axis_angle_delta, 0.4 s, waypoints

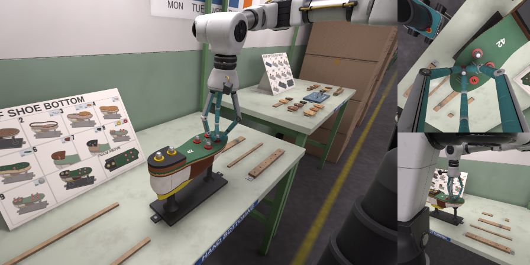R 435 -32 190, 0 0 -100, 100 -2 0, 11, tips 0 -12 199, 11 6 199, -10 7 199. Base. Camera 242 495 482, 39 -80 -45, -89 -46 5

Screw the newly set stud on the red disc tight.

position: 0.0 0.0 0.1; rotation: -0.01 0.00 -1.00 57.9; gripper: 0.0; thumb: 0.0 0.8 -0.2; index: -1.0 -0.4 -0.3; middle: 0.7 -0.7 -0.3
base: 0.0 0.0 0.0
